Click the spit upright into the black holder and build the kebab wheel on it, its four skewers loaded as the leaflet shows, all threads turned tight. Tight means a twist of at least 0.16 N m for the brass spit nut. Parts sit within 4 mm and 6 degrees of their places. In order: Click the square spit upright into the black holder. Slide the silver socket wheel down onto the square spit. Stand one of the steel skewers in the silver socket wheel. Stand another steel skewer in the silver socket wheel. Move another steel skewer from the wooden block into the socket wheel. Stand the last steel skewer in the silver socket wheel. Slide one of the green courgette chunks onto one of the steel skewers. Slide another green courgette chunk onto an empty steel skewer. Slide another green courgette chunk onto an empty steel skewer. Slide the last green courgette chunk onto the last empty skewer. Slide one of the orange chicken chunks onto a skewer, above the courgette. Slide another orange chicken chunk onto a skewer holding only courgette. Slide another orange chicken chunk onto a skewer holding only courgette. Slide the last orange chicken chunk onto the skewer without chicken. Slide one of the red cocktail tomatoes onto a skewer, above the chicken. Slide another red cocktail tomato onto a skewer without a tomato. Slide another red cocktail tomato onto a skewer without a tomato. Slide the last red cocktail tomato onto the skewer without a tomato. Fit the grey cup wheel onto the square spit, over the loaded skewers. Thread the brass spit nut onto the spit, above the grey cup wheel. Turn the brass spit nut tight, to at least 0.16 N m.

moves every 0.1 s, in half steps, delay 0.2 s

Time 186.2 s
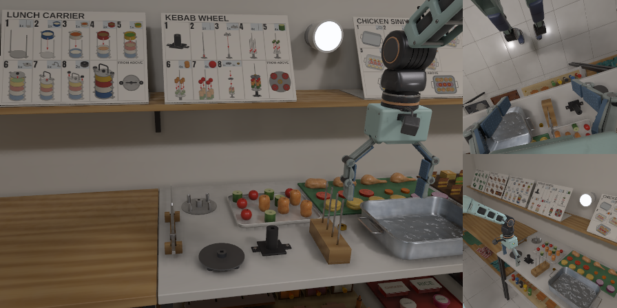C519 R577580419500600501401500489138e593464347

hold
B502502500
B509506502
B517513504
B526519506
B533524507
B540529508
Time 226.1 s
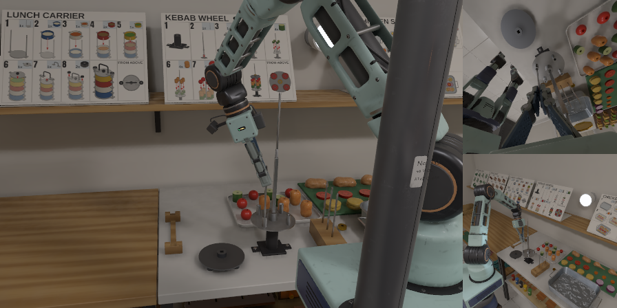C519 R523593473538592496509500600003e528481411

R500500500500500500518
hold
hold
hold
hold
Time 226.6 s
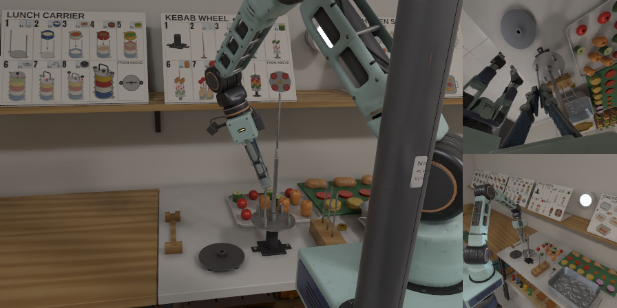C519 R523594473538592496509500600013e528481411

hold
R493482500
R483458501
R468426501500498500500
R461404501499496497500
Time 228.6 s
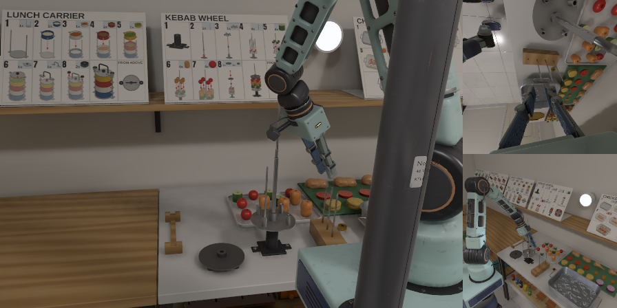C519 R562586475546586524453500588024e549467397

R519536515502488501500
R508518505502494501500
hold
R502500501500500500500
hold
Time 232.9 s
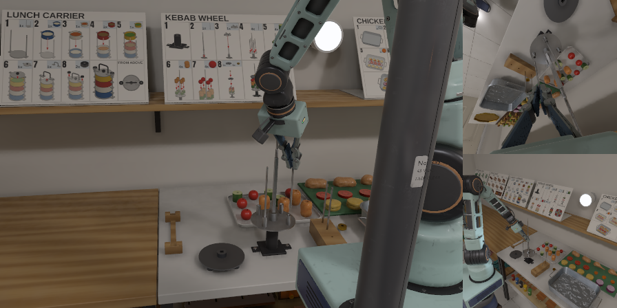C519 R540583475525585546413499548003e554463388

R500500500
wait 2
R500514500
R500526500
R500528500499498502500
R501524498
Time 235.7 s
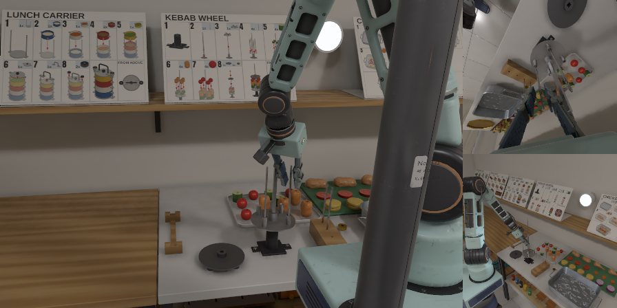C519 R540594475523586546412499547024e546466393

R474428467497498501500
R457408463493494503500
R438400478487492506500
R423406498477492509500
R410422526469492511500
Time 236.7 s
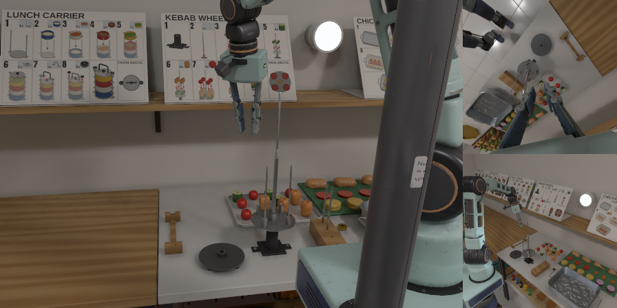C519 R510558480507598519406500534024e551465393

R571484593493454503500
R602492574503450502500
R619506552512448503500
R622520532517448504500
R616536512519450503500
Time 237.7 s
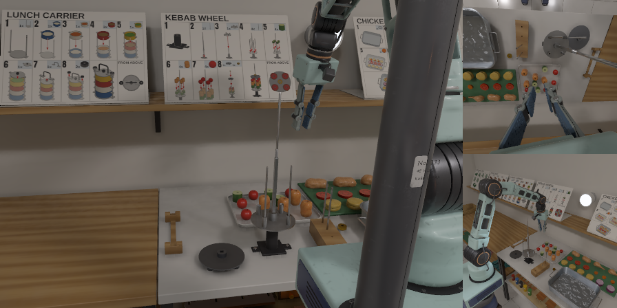C519 R553565505487597522412499452024e564468408

R555576466508466505500
R550580463508466505500
R542582463506466506500
R538580467504470505500
R524562477503478502500e525518532
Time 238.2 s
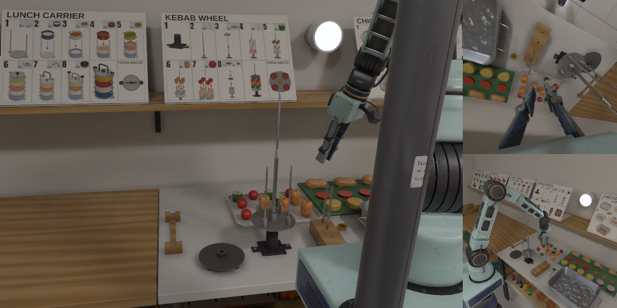C519 R568586496474593524433501426024e575468410

R511542486502484501500
R503520495
hold
hold
hold
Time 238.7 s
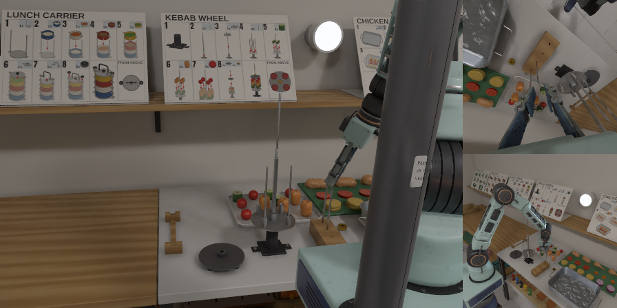C519 R573598492469592522445501417024e581472417

hold
R501522498
R501546498
R500564500
R502566501
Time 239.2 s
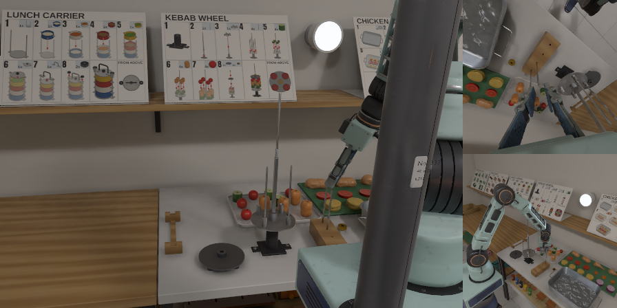C519 R573602491469593521445501417024e582472418

R500556500
R500536500500500500500
R500516500
hold
hold
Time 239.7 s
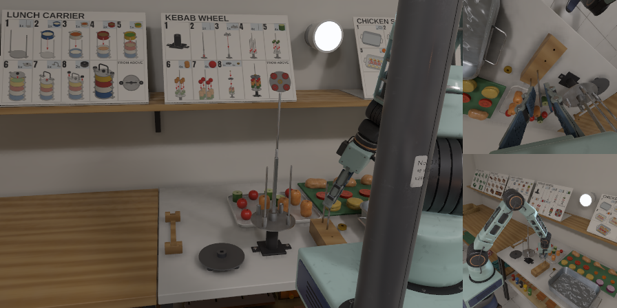C519 R573615492469593521445500416024e586479427

hold
R500500500500500500476
hold
hold
hold
R500500500
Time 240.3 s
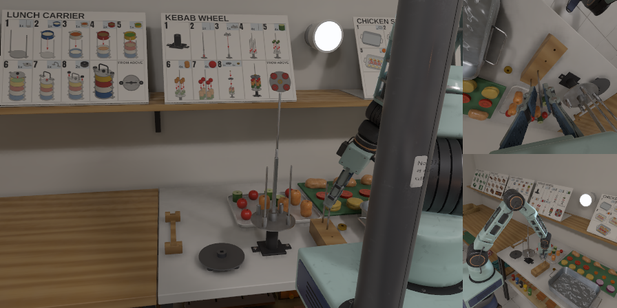C519 R573615492469593521445500416018e587480428

hold
hold
hold
R500484500
R500466500
R500454500
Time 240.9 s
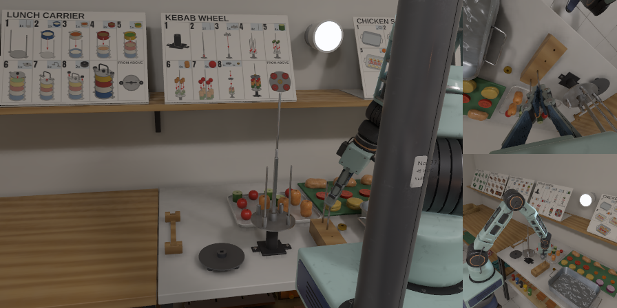C519 R573615492469593521445500416003e587480428

R498448499
R489434498500494500500
R475424494498488499500
R447422490499476497500
R422430488498468499500
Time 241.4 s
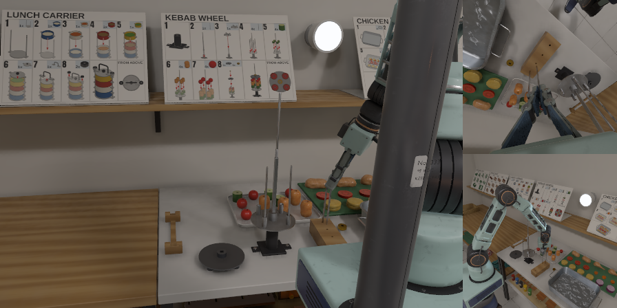C519 R571600491468593520447501415003e583473419

R407440498499468502500
R402448509500472504500
R408460515501478503500
R415476515501486503500
R442498508
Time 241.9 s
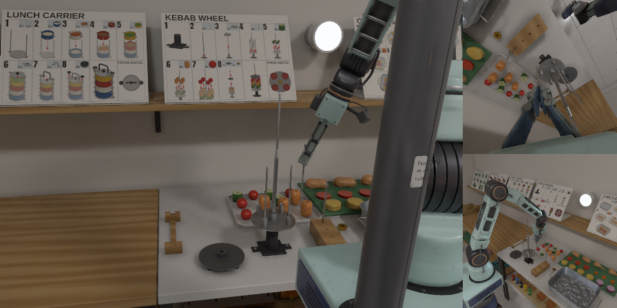C519 R549583491464593511471500404003e575468411

R472514503500498500500
R492512502500498500500
hold
hold
R501500498
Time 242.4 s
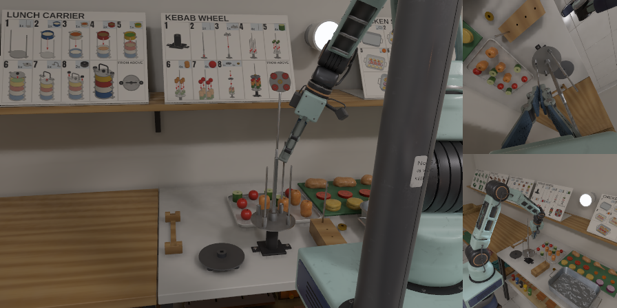C519 R538583492464593509476500403003e571470414

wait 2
R500500500
hold
R500502500
R500514500
R499524502502500501500
R499526502
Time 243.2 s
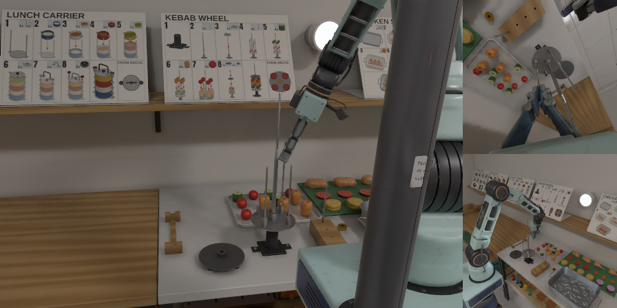C519 R538583492464593509476500403003e572470414

R500522500
R500514500
hold
hold
hold
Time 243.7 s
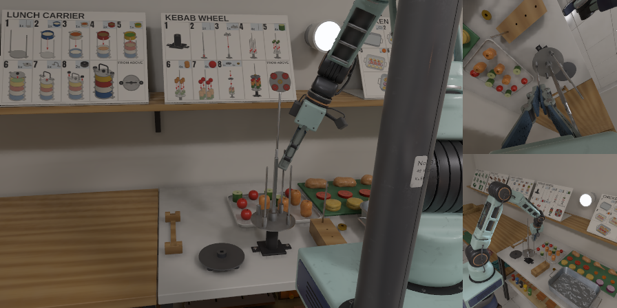C519 R538589492463593510476501403003e572471417

R500510500
R500520500e494506510
R500524500
R500520500
R500512500
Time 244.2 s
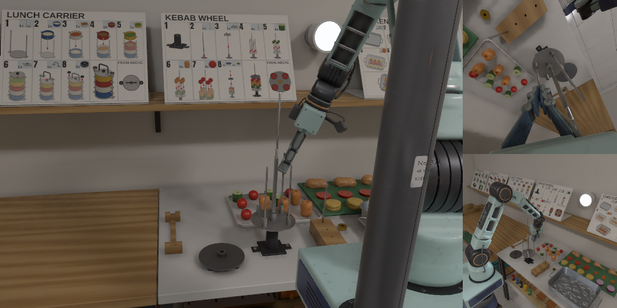C519 R538592492463592510476501403003e571472418

hold
hold
R500500500500500500518
hold
hold
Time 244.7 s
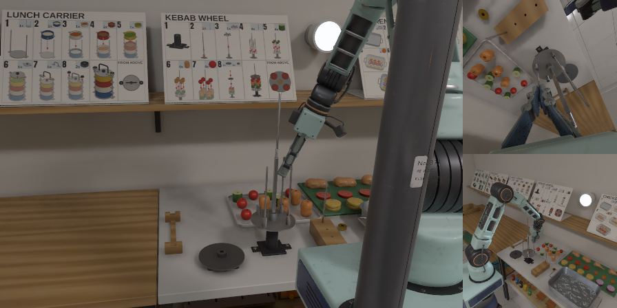C519 R538594492463593510476501403003e571473420

hold
hold
hold
R508482498
R521464497
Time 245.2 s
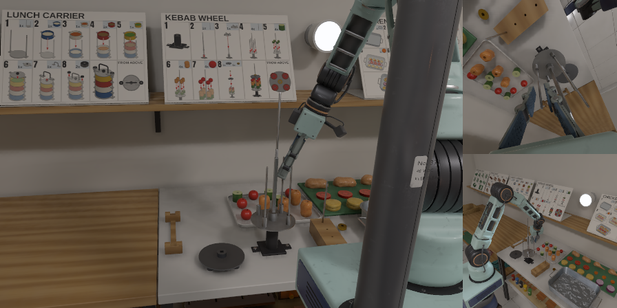C519 R538594492463592510476501403024e571473420

R555468492499498497500
R589486495
R607504514
R610514536
R593530547
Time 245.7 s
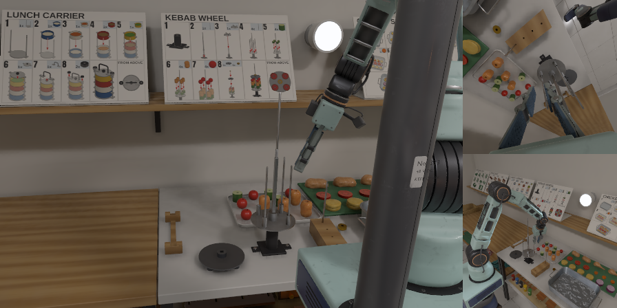C519 R552588491464593509477501403024e574471416

R569542544500500500500
R541542528
R519534512
R503518502
hold
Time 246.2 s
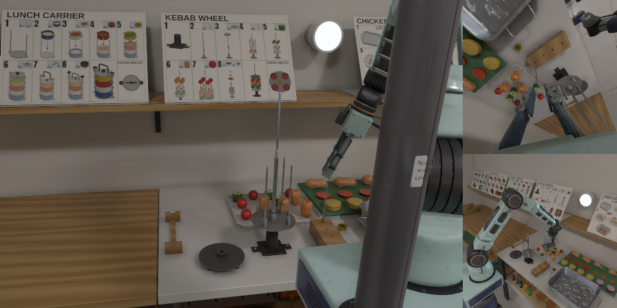C519 R571596501464593509477500403024e584478427

hold
hold
hold
R501522503499500502500
R501546503
R501564503
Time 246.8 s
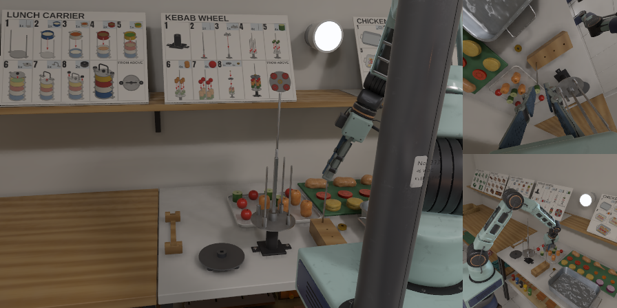C519 R572598501464593509477501403024e584479428

R499566502
R500554500e504524527
R502534501e500514514
R500516500e500508507
R500504500
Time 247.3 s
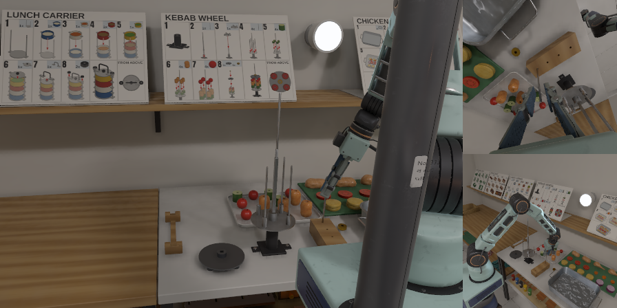C519 R572613502463593509477500403024e587486436

hold
hold
R500500500502500501476
hold
hold
hold
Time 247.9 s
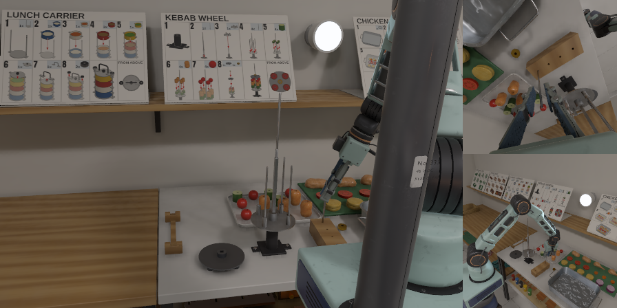C519 R572615502463593509477501403023e587487437

hold
hold
hold
hold
R500484500
R500466500
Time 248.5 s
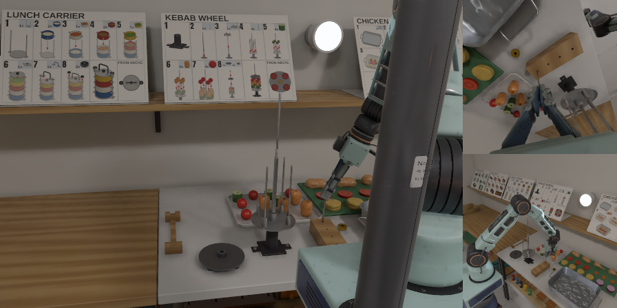C519 R572615502463592509477501403003e587488437

R500452500
R499444502500498500500
R493434503500484500500
R485428505501466498500
R477436507499456497500
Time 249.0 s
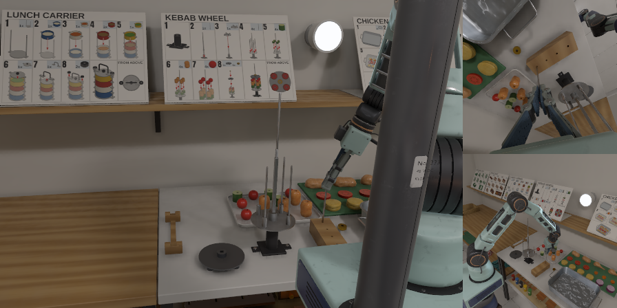C519 R572606502463593509477501403003e586483432

R469448508498450499500
R465458511498448499500
R462464511501448498500
R454466513501446498500
R450468516501448498500
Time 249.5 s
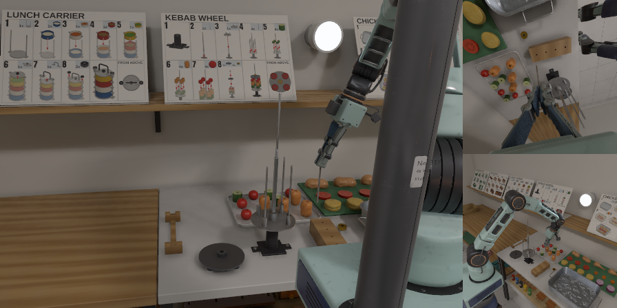C519 R565590504464593494517500401003e583482432

R441470515501448498500
R432472514501448498500
R419474508501448498500e452526527
R411480495500450500500e449522520
R403488469499448502500e451510507
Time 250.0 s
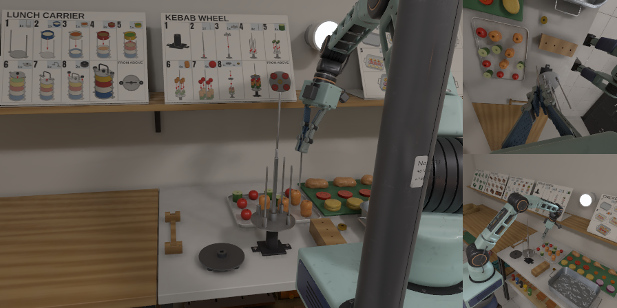C519 R550581507474594479563500422003e576489439

R408498447499448502500
R421510431498452503500
R440518431496460502500
R461520449496470502500
R481520474499480502500
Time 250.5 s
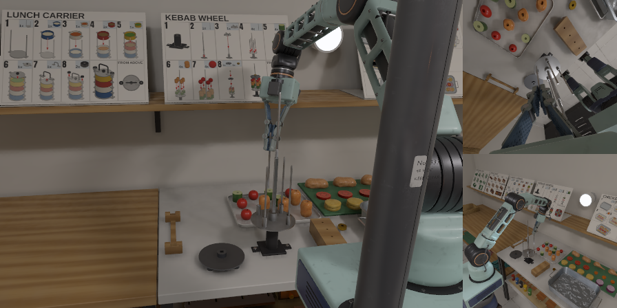C519 R527579498486594469591500459003e564490440

R494512491499490502500
R499504497
hold
hold
hold
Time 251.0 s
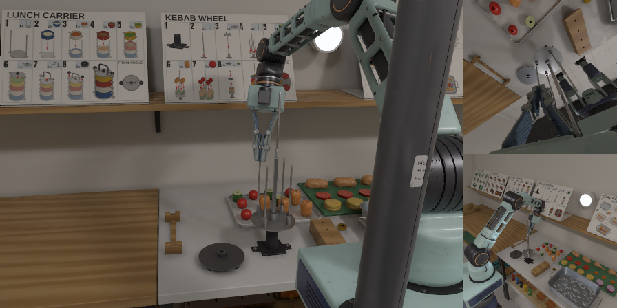C519 R521583491491593465597501475003e561490439

R501514498501500498500
R502526497
R499528497
R500524500
R500514500
hold
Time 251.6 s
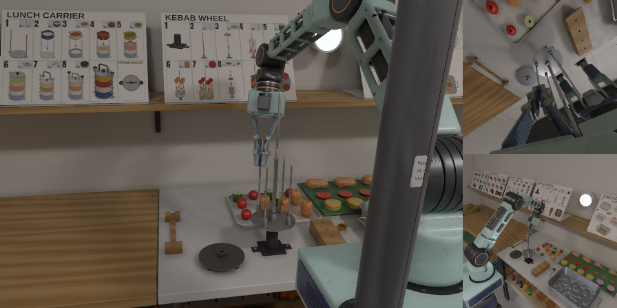C519 R521587490491593465597500475003e561490440

hold
R500510500
R500520500
R500524500
R502522501
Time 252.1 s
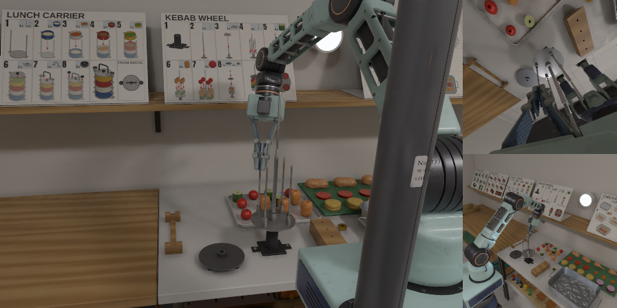C519 R521590490491593466597500475003e561491441

hold
hold
R499500502
hold
hold
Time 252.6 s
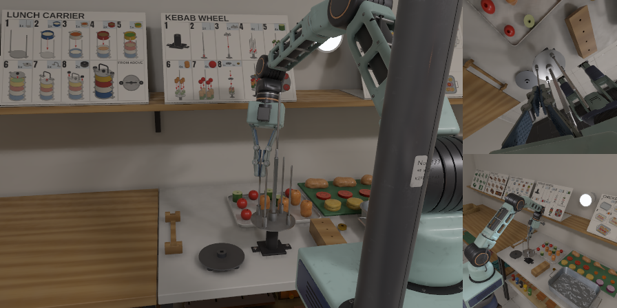C519 R522594490491593465597500475003e561493442

R500502500500500500518
hold
hold
hold
hold
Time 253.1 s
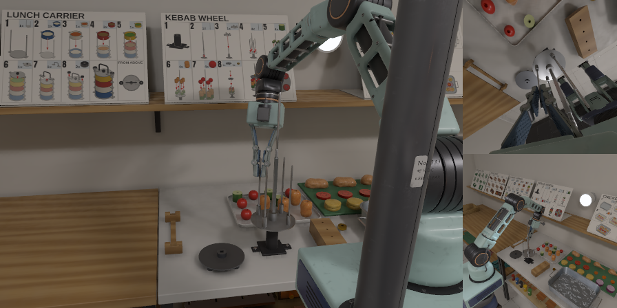C519 R521594490491593465597500475012e561493442

hold
hold
hold
R502478508
R505458518500504500500
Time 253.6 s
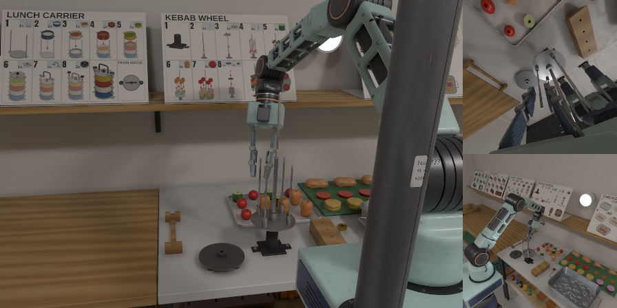C519 R521594490491593465597500475024e561493442

R511450528497522501500
R516456538492542502500
R521474542490552505500
R522492540490554505500
R523504538491554506500
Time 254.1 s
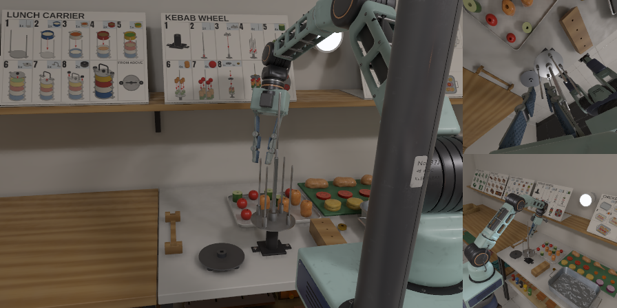C519 R524584496485593465592500460024e563493443

R524510541492554509500
R526516540491554511500
R526522540492554512518e532508506
R528532542494554513500
R530540545496552514500
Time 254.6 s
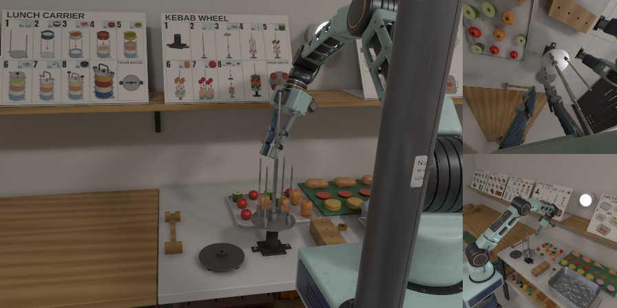C519 R530585507462588470561500421024e572497446

R534552550496552514500
R531560555498552515500
R526568567499554513500
R518572576501554510500
R508574588501556506500
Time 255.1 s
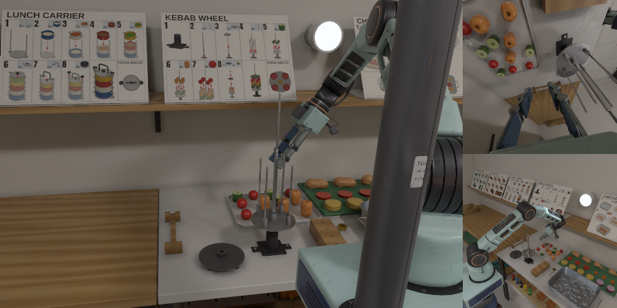C519 R538597520440580491516500401042e583502449

R501570595502556501500
R493566600502556497500
R489564600502556494500
R486560593502554494500
R485556583500550496500
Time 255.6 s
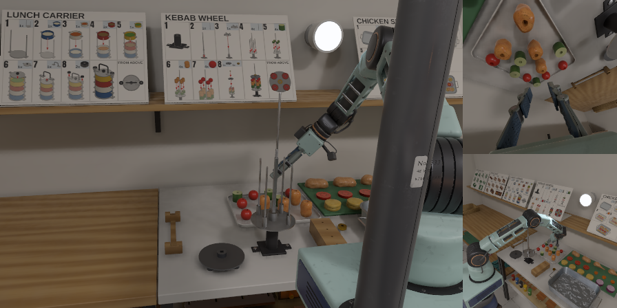C519 R540616544440577522465499406042e584515456

R489542555500538496500
R492528531502524497500
R497512512503512499500
R498504503
hold
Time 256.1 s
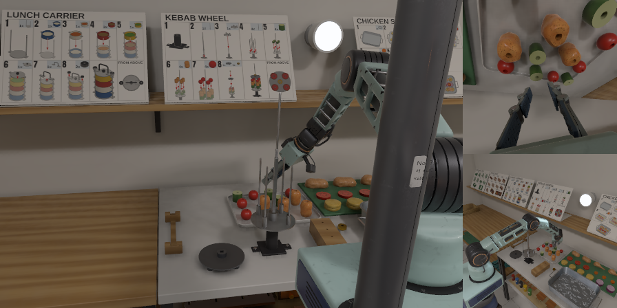C519 R538629562455579541433500426042e574525460

hold
hold
hold
hold
R500516500
R500532500
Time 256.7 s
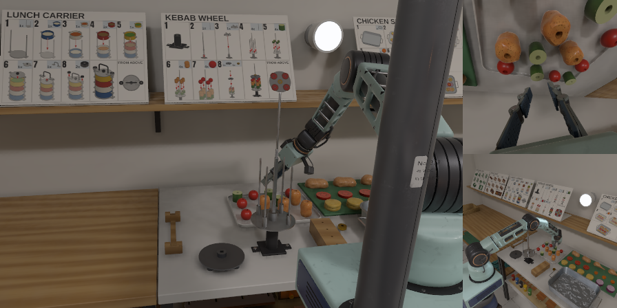C519 R537629562455578543431501427042e574526460

R498544499
R498546499e495534508
R500538500e494528506
R499526502e498520503
R502514501e502510501
